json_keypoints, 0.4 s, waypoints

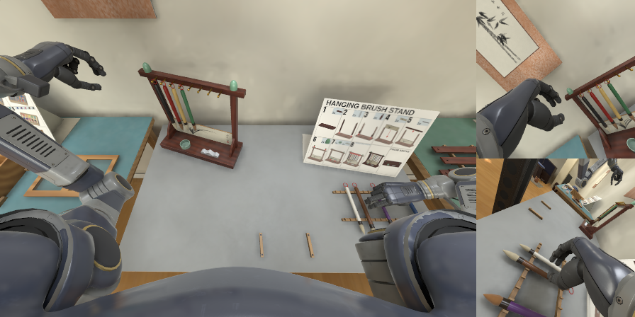R 279 -520 69, 0 19 -98, 0 98 19, 19, tips 15 30 124, 24 64 126, 6 64 125, -10 40 66, -21 39 59. L 510 378 432, 55 -9 -83, -82 14 -56, 22, tips 15 -28 125, 24 -65 125, 6 -65 126, -10 -40 66, -22 -39 60. Base. Head 0 57. Camera 102 -1 674, 54 0 -84, 0 -100 0
{"right": {"points": [278.4, -542.8, 187.0, 278.9, -538.6, 65.6, 278.9, -500.4, 73.1], "thumb": [15.0, 29.9, 124.1], "index": [24.1, 63.8, 125.8], "middle": [5.9, 63.8, 125.1], "ring": [-9.8, 40.0, 65.9], "little": [-21.4, 39.2, 59.4]}, "left": {"points": [444.4, 389.5, 531.7, 493.0, 381.2, 420.4, 527.4, 375.3, 443.7], "thumb": [15.0, -28.2, 124.8], "index": [23.9, -64.9, 125.5], "middle": [6.4, -65.5, 125.6], "ring": [-10.0, -40.0, 66.2], "little": [-21.7, -39.0, 59.7]}, "base": [0.0, 0.0, 0.000], "head": [0.001, 1.001]}

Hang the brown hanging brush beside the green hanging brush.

{"right": {"points": [278.4, -540.9, 145.9, 278.0, -537.9, 24.3, 278.4, -499.0, 31.7], "thumb": [14.9, 29.9, 124.1], "index": [24.1, 63.7, 125.8], "middle": [5.9, 63.7, 125.1], "ring": [-9.9, 40.0, 66.0], "little": [-21.1, 39.2, 59.3]}, "left": {"points": [444.3, 389.8, 531.8, 492.9, 381.2, 420.4, 527.4, 375.3, 443.8], "thumb": [14.9, -28.3, 124.8], "index": [23.8, -64.6, 125.4], "middle": [6.3, -65.5, 125.6], "ring": [-10.1, -40.0, 65.7], "little": [-21.3, -39.4, 59.4]}, "base": [0.0, -0.2, 0.000]}
